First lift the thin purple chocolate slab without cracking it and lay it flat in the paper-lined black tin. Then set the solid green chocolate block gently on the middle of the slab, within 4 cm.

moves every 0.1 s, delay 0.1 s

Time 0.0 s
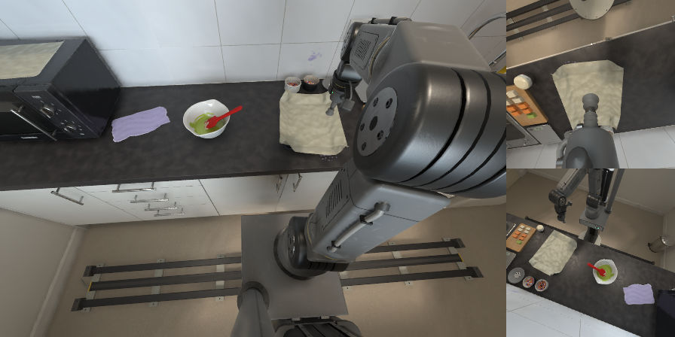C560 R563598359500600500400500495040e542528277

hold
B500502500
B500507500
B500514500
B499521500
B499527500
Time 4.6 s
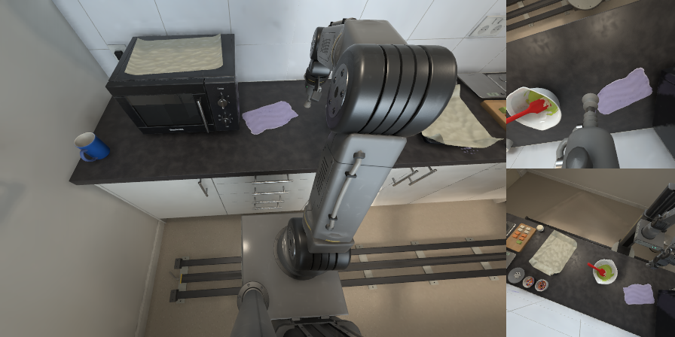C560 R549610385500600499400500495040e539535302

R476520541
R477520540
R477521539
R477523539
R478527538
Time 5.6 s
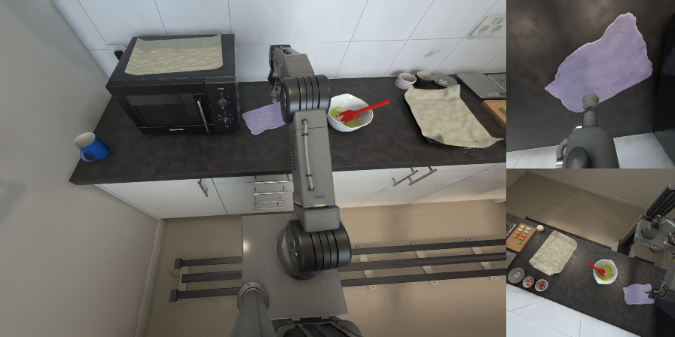C560 R526642423500600499400500495040e531571339

R497528507
R499519503
R500510500
hold
hold
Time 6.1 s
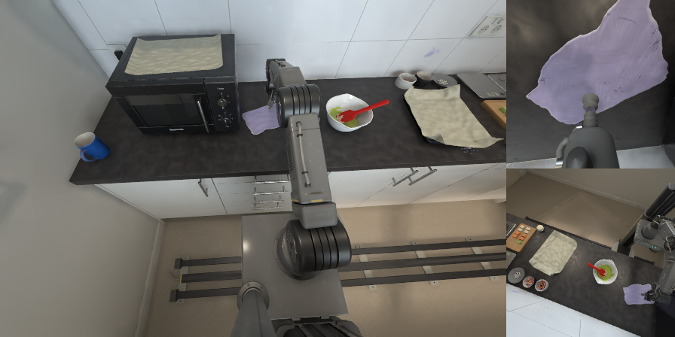C560 R525651425500600500400500495040e531576342

hold
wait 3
R500511501500500500460
R499521501
R499524501
R499520500
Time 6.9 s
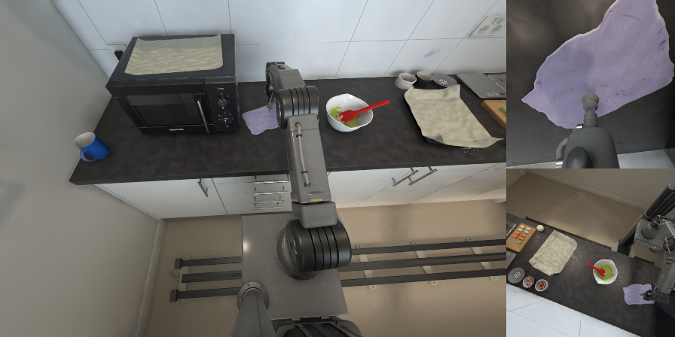C560 R525657425500600500400500495040e530580343

R499515500
R500510500
R500506500
R500504500
R500502500
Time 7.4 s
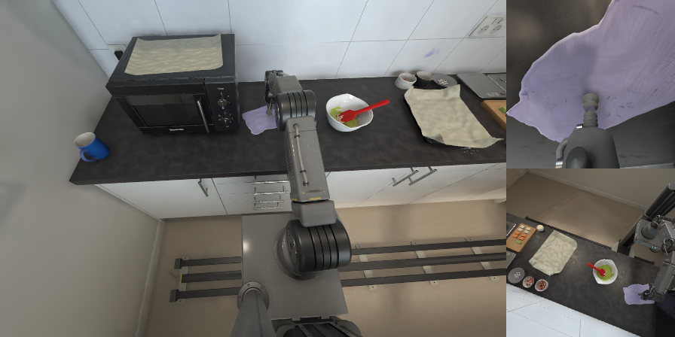C560 R525663425500600500400500495000e530583344

R500502500
hold
R500501500
R500501500
hold
hold
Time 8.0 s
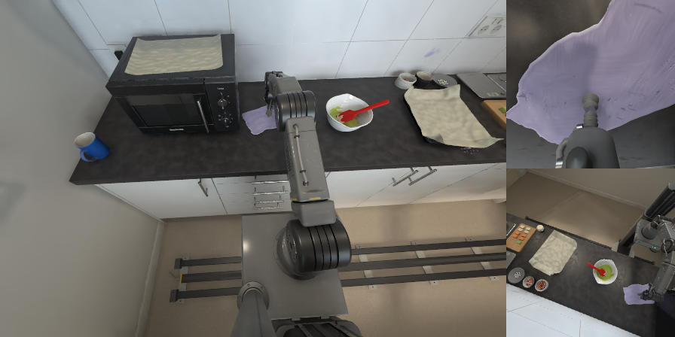C560 R525664425500600500400500495000e530583344

R501498500
R502495500
R503490500
R503486500
R503478500
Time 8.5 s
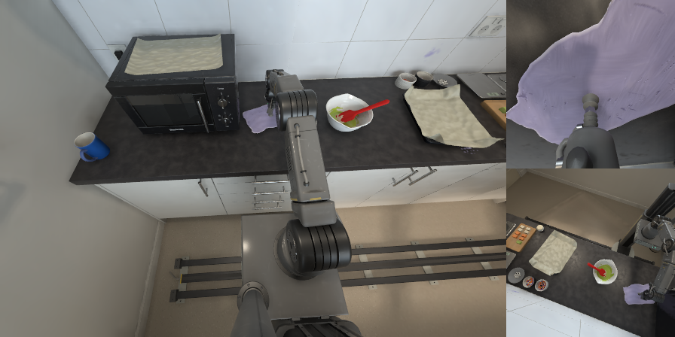C560 R526661425500600500400500495000e531581343

R502470500
R502463500
R503456501
R504452500
R504452497
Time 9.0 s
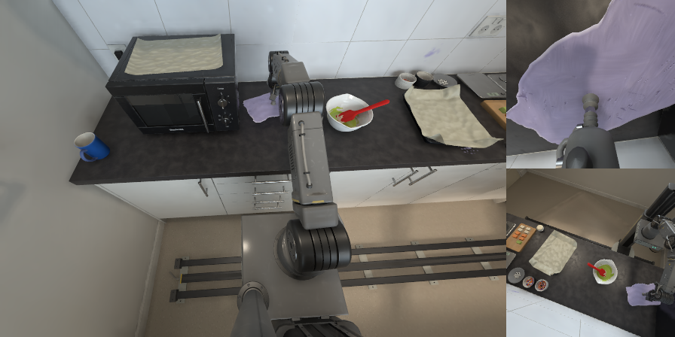C560 R527639425500600500400500495000e532572340

R504454491
R505458483
R507468474
R507480469
R506490472
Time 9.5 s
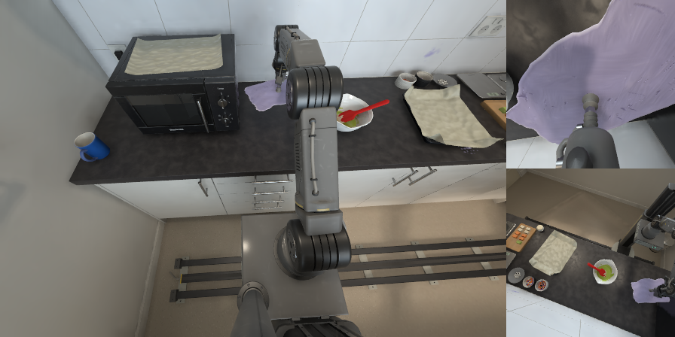C560 R531620414500600500400500495000e534555328

R504496479
R502499489
hold
hold
hold
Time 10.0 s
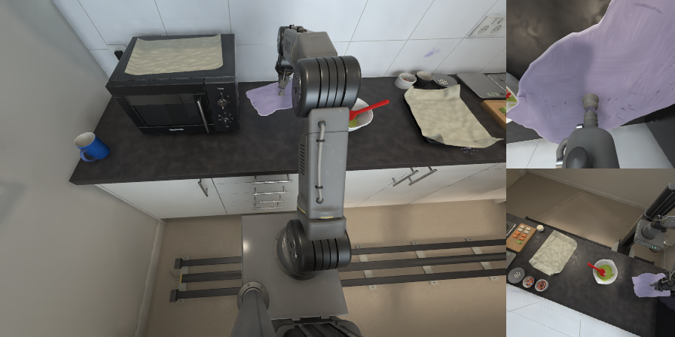C560 R532619409500600500400500495000e534550323

hold
B500497500
B500492500
B500486500
B500481500
B500476500
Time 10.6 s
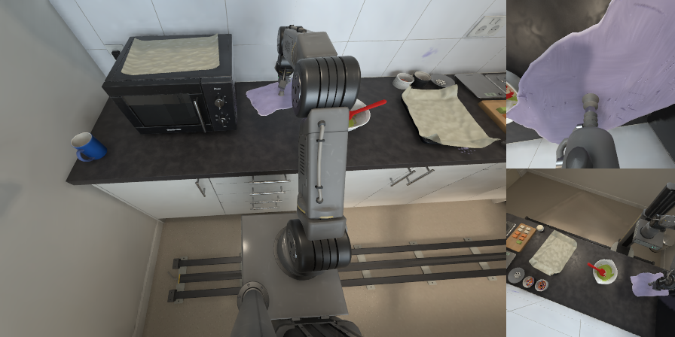C560 R532619409500600500400500495000e534550323

B500471499
B501466499
B501461500
B500457500
B500453499
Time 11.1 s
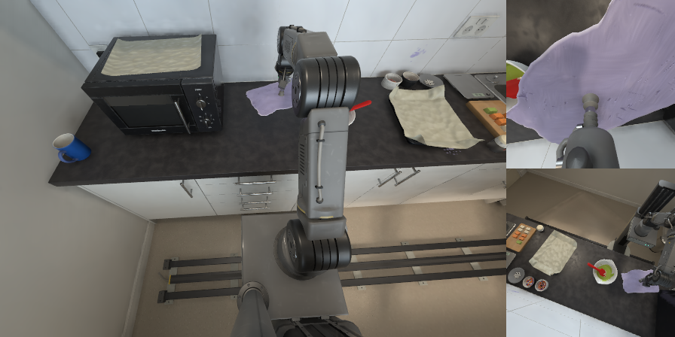C560 R532619409500600500400500495000e534550323

B501449499
R500500500 B501444500
B500441500
B501439499
B501436499
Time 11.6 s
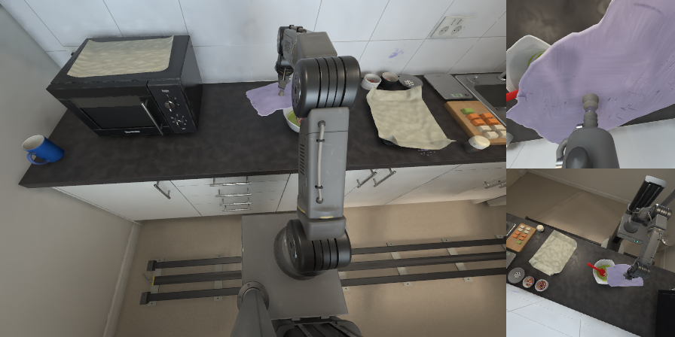C560 R532618409500600500400500495000e534550324

B501433499
B501432500
B501430500
B501429499
B501428499
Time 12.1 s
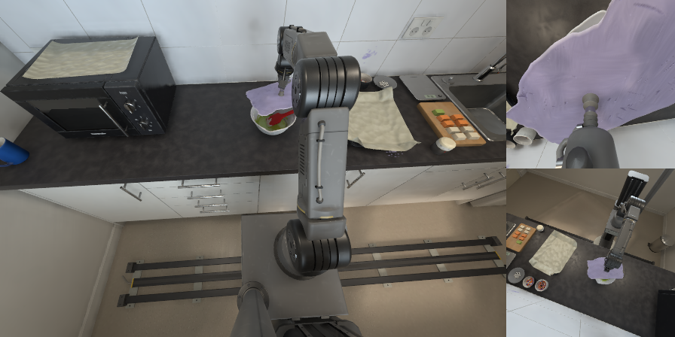C560 R532619409500600500400500495000e534550323

B502428499
B501428499
B501428499
B502429500
B501431500
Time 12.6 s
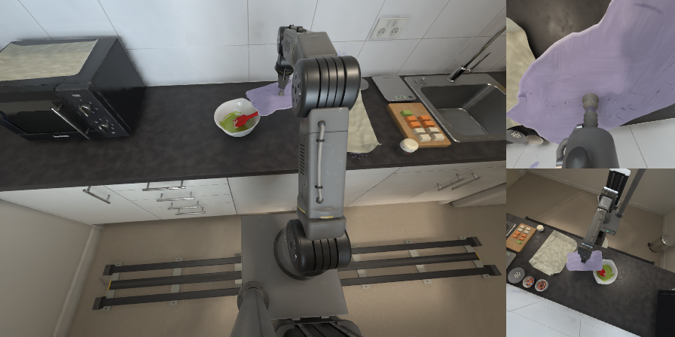C560 R531619409500600500400500495000e534550323

B501433499
B502435499
B501437499
B501440499
B501443500
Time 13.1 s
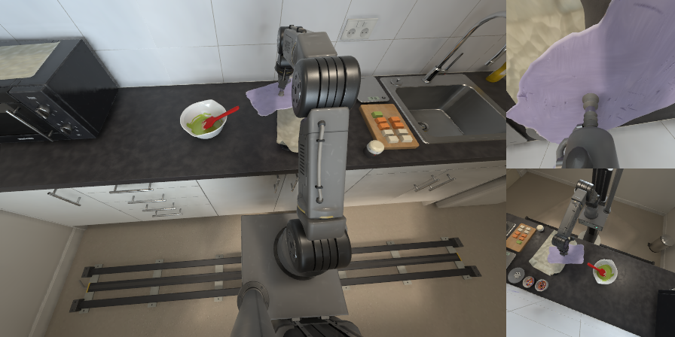C560 R531618409500600500400500495000e534550324

B501447500
B502451499
B501455499
B500459500
B501463500
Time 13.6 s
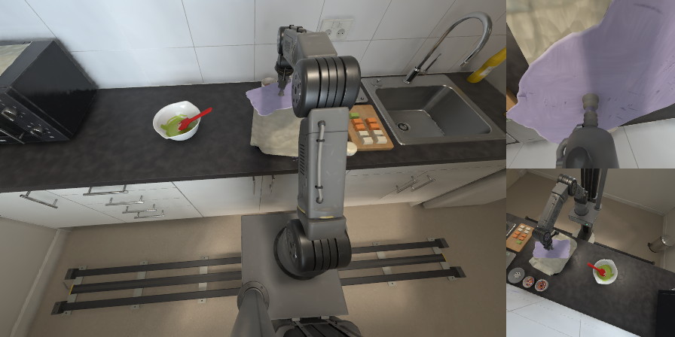C560 R531619409500600500400500495000e534550323

B501468500
B500474500
B501479500
B501484499
B500489499
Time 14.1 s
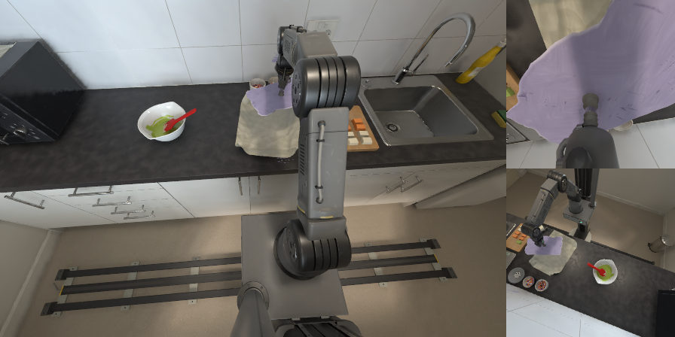C560 R531619409500600500400500495000e534550323

hold
hold
R498500500500499500500 B500500500
R493500497500494500500
R487502495500488500500
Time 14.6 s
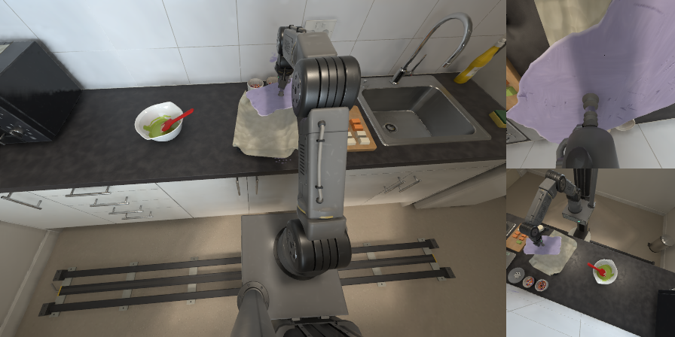C560 R530619408500600500400500491000e534550323

R484505495500484500500
R485508495500483500500
R488509496500483500500
R490510496500483500500
R491512497500483500500
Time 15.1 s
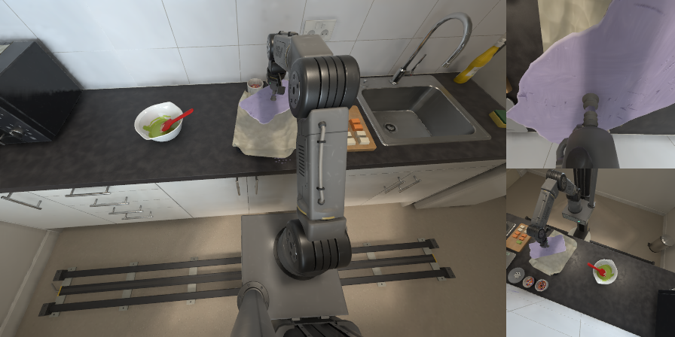C560 R523623406500600500408500460000e533549322

R493513497500483500500
R494513498500483500500
R495513498500483500500
R496514499500483500500
R497514499500483500500
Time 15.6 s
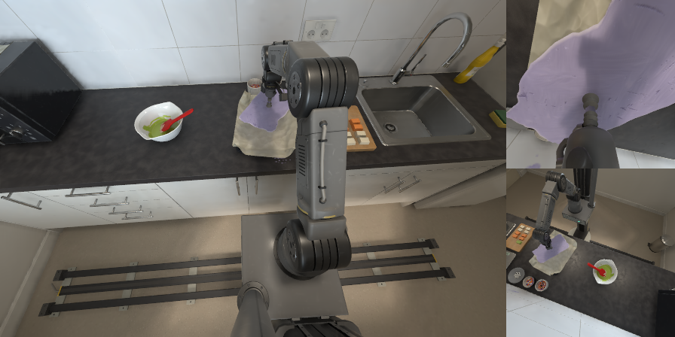C560 R520631405500600500427500432000e533551324

R497514499500483500500
R498515499500483500500
R498517499500483500500
R498519499500484500500
R499524500500489500500
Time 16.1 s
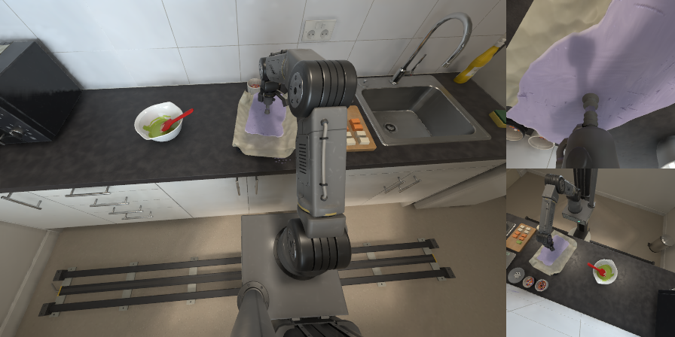C560 R518640404500600500453500412000e534554327

R499530500500495500500
R500534500
R500535499
R500528500
R500519500
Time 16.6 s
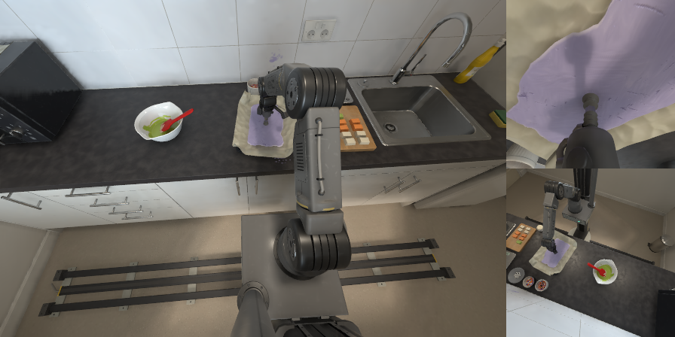C560 R518658404500600500457500410000e534561333

R500512500
R500508499500499500500
R500504500
R500502500
R500502500
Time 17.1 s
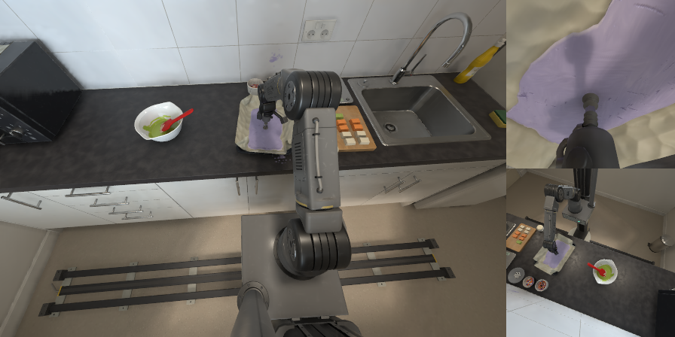C560 R518663404500600500458500409000e534563334

hold
R500501500
hold
R500501500
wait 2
R500501500500500500530
hold
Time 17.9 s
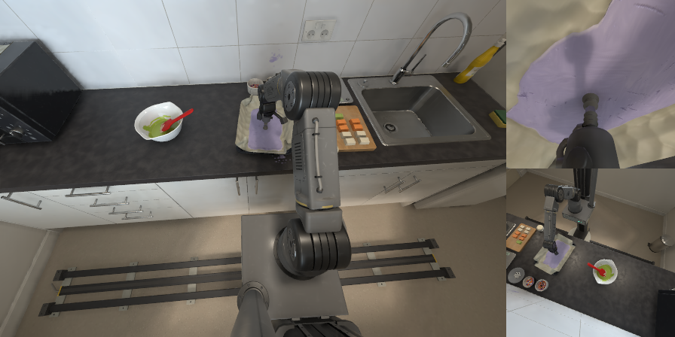C560 R518663404500600500458500409000e534563334

hold
hold
hold
hold
R500497500
R500492500
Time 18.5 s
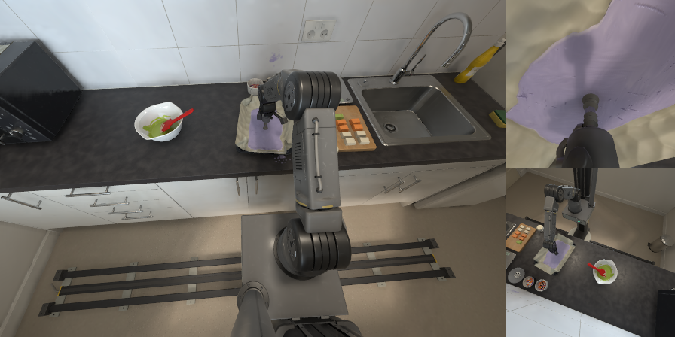C560 R518663404500600500458500409040e534563334

R500485500
R500477500
R502467500
R504457501
R513455502
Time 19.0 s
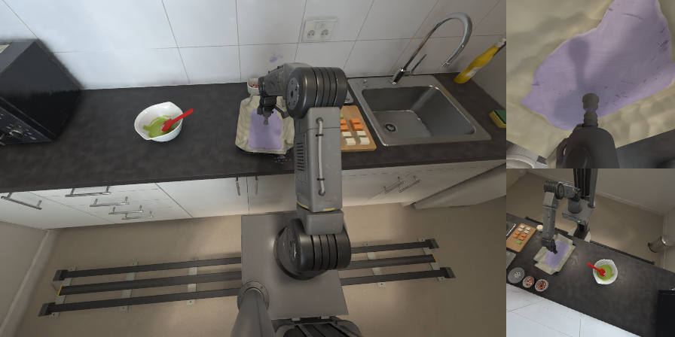C560 R519650404500600500458500409040e535556329

R526461503
R539471505
R546481506
R550489507
R551496507
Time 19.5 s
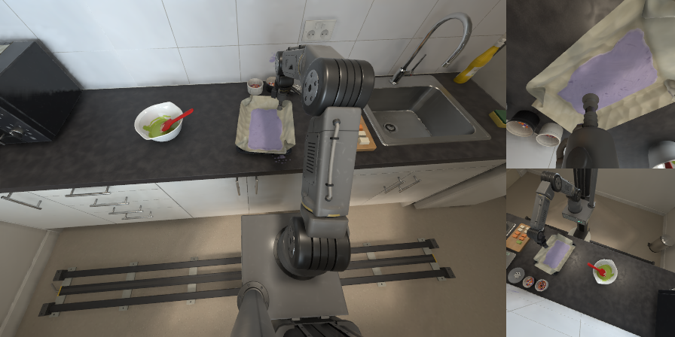C560 R537633407500600500458500409040e544552325

R552499506
R552500506
R552501506
R551500507
R551500507
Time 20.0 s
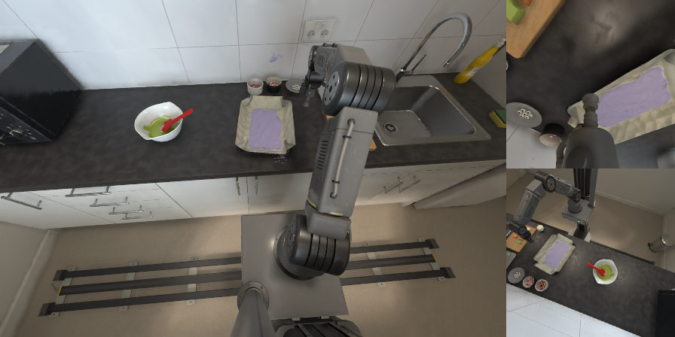C560 R566632410500600500458500409040e556557328

R551500507
R552501507
R552502507
R548505506
R543509506
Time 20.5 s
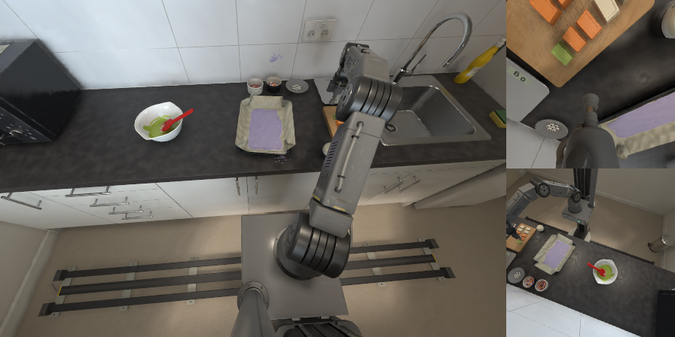C560 R595633414500600500458500409040e569571333

R533512506
R519514504
R508511503
hold
R500501500
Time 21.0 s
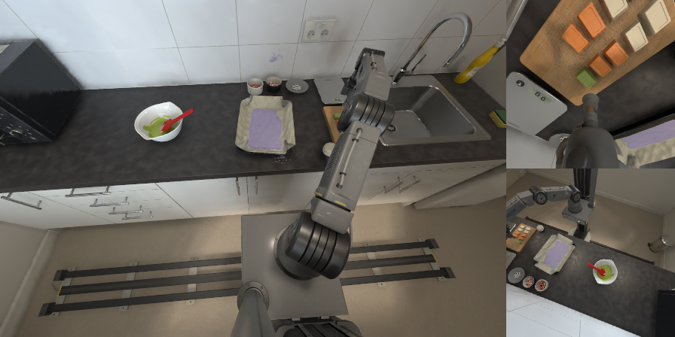C560 R608639416500600500458500409040e573582336

hold
R500500500
hold
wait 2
R500510502500500500460
R501520504
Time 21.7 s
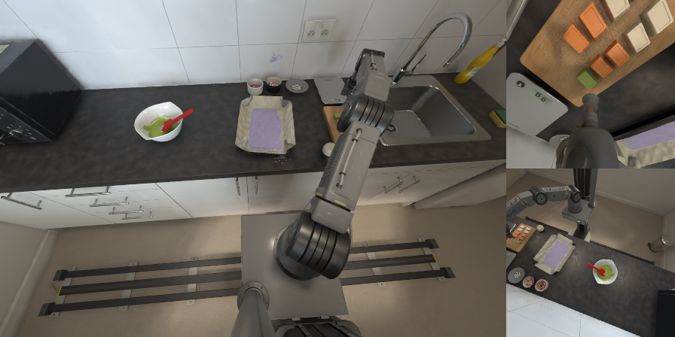C560 R608639416500600500458500409040e573582337

R502526505
R501527504
R500523503
R501516502
R501510501
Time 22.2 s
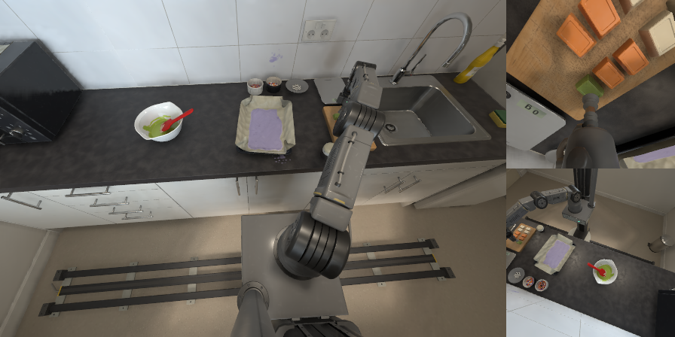C560 R608652418500600500458500409000e574591339

R500507500
R500505500
R500504500
R500502500
hold
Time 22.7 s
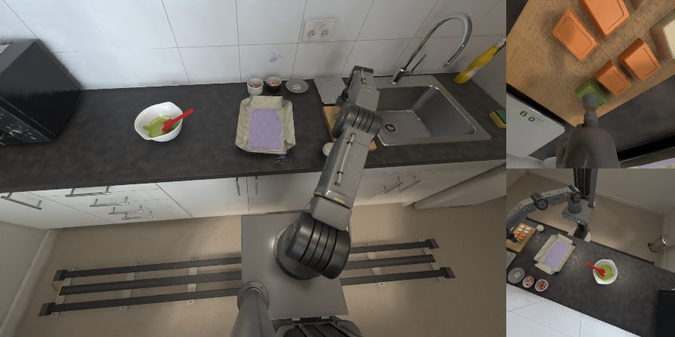C560 R608656419500600500458500409000e574592339

hold
R499497500
R499492499
R499484498
R499478497
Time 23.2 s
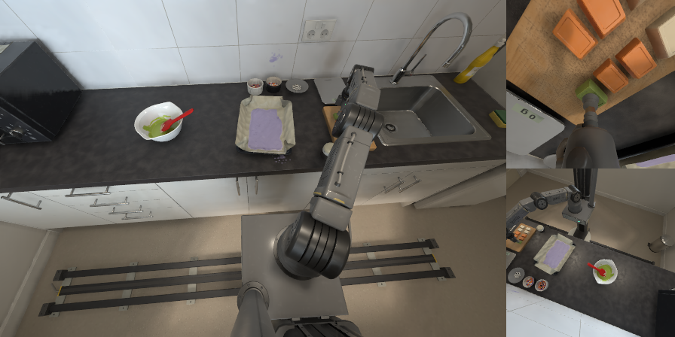C560 R608652418500600500458500409000e574589338

R497470496
R494462496
R485464496
R477471498
R475482500
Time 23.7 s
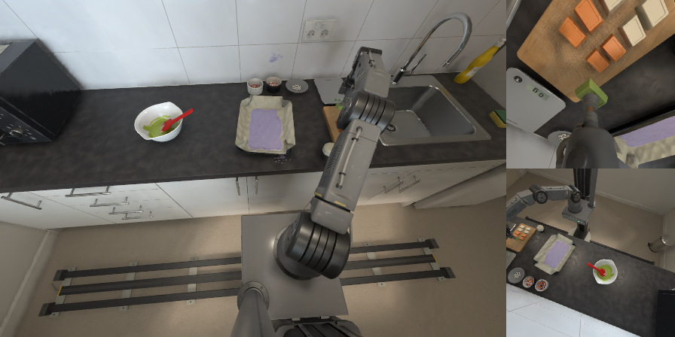C560 R602634416500600500458500409000e570576335

R480492501
R489498501
hold
hold
hold
hold
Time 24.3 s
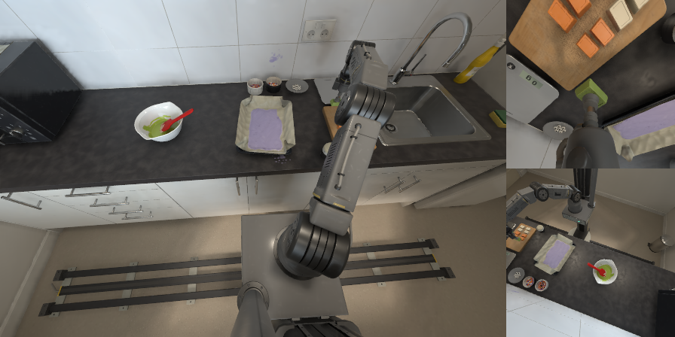C560 R596632416500600500458500409000e568572334

R489500498
R477500497
R465499495
R456500493
R449500492
